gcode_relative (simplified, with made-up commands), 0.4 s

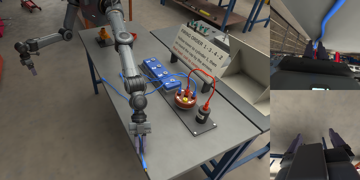R 577 -189 673, 0 0 -100, 0 -100 0, 94. L 462 946 820, 44 57 -69, -80 60 -1, 20. Base. Camera 745 1220 1553, -49 -54 -69, -74 67 0

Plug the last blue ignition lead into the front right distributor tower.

T2 G91 G1 X0.0 Y-0.1 Z-0.3 A0.1 B0.0 C0.1 S0.0
